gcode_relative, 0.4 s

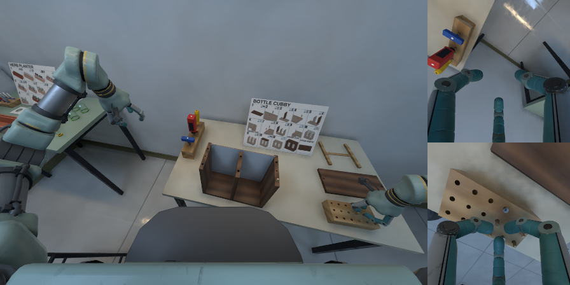R 282 -632 76, 0 0 -100, -17 -99 0, 20, tips 0 -18 132, 15 9 133, -15 9 133. L 570 341 351, 31 1 -95, -76 60 -24, 60, tips 0 38 147, 33 -19 147, -33 -19 147. Base. Head 0 49. Camera 103 -1 729, 66 0 -75, 0 -100 0

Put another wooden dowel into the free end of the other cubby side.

T1 G91 G1 X-2.0 Y1.4 Z-18.5 A0.1 B0.1 C0.5 S19.7
